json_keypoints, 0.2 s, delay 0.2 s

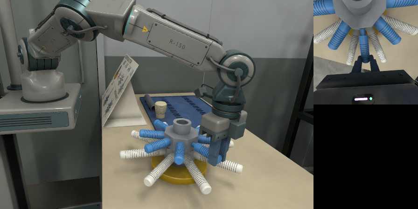R 538 -461 102, -1 4 -100, 93 37 1, 22. Base. Camera 271 -851 391, 25 91 -33, 97 -25 4
{"arm": {"points": [539.2, -465.5, 222.4, 518.6, -469.2, 102.3, 558.0, -453.2, 102.6]}, "base": [0.0, 0.0, 0.000]}

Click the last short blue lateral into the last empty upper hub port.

{"arm": {"points": [534.9, -455.3, 222.8, 524.5, -454.7, 102.9, 543.5, -447.1, 103.0]}, "base": [-0.1, 0.0, 0.000]}
